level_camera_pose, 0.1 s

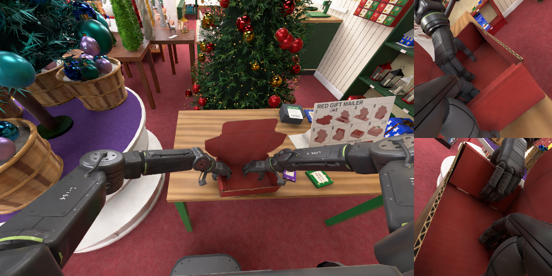R 215 675 348, -1 100 0, -95 -1 33, 52, tips 12 5 104, 18 70 105, 4 70 105, -11 73 102, -23 74 92. L 62 661 333, 0 100 4, -99 0 -16, 42, tips 13 -18 105, 18 -72 105, 3 -73 105, -10 -70 102, -24 -64 92. Base. Head -3 49. Camera 689, 0 75 66, 100 0 0
R554669337499600500405499533052t500500500i500500500m500500500r500500500l500500500 L515665333500600504401500484042t500500500i500500500m500500500r500500500l500500500 B500500500 E500500

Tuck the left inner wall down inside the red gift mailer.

R554672337499600500405499532051t501502501i500501501l500499500 L515665334500600503401500484038t500496500r500501500l500499500
